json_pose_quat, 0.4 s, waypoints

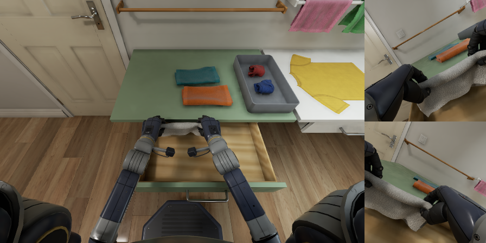R 474 -80 808, 52 21 -83, 85 0 53, 4, tips 17 42 122, 21 63 126, 4 61 125, -13 56 122, -27 57 109. L 473 89 809, 52 -21 -83, -85 -1 -53, 6, tips 16 -40 123, 21 -61 126, 4 -60 125, -13 -55 121, -28 -56 109. Base. Head 0 55. Camera 104 0 1381, 57 0 -82, 0 -100 0
{"right": {"position": [0.474, -0.080, 0.808], "rotation": [0.123, 0.654, 0.696, 0.268], "gripper": 0.004, "thumb": [0.017, 0.042, 0.122], "index": [0.021, 0.063, 0.126], "middle": [0.004, 0.061, 0.125], "ring": [-0.013, 0.056, 0.122], "little": [-0.027, 0.057, 0.109]}, "left": {"position": [0.473, 0.089, 0.809], "rotation": [0.124, -0.658, 0.693, -0.267], "gripper": 0.006, "thumb": [0.016, -0.040, 0.123], "index": [0.021, -0.061, 0.126], "middle": [0.004, -0.060, 0.125], "ring": [-0.013, -0.055, 0.121], "little": [-0.028, -0.056, 0.109]}, "base": [0.000, 0.000, 0.000], "head": [0.000, 0.961]}

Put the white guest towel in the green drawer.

{"right": {"position": [0.397, -0.081, 0.737], "rotation": [0.039, 0.681, 0.707, 0.186], "gripper": 0.000, "thumb": [0.018, 0.058, 0.115], "index": [0.021, 0.047, 0.121], "middle": [0.004, 0.055, 0.122], "ring": [-0.013, 0.056, 0.121]}, "left": {"position": [0.396, 0.089, 0.737], "rotation": [0.038, -0.685, 0.704, -0.185], "gripper": 0.000, "thumb": [0.017, -0.060, 0.114], "index": [0.020, -0.045, 0.120], "middle": [0.004, -0.053, 0.122], "ring": [-0.013, -0.054, 0.120], "little": [-0.028, -0.055, 0.109]}}
